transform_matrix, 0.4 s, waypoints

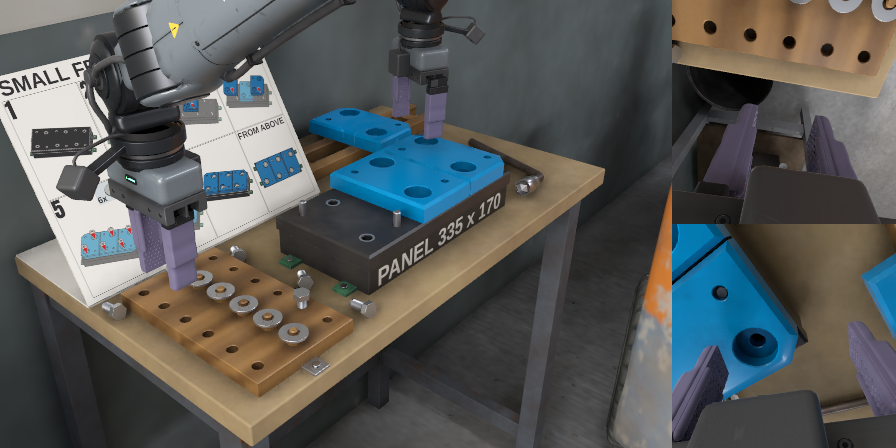R 219 -283 93, 1 0 -100, 92 -40 1, 94. L 130 260 112, 0 0 -100, -100 0 0, 41. Base. Camera -434 608 511, 60 -64 -48, -74 -68 -1
right matrix: 0.403 0.915 0.007 0.219 0.915 -0.403 0.002 -0.283 0.004 0.006 -1.000 0.093; gripper: 0.094
left matrix: -0.002 -1.000 0.001 0.130 -1.000 0.002 0.000 0.260 0.000 -0.001 -1.000 0.112; gripper: 0.041
base: 0.000 0.000 0.000

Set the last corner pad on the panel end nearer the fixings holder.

right matrix: 0.398 0.918 0.007 0.359 0.918 -0.398 0.000 -0.336 0.002 0.006 -1.000 0.090
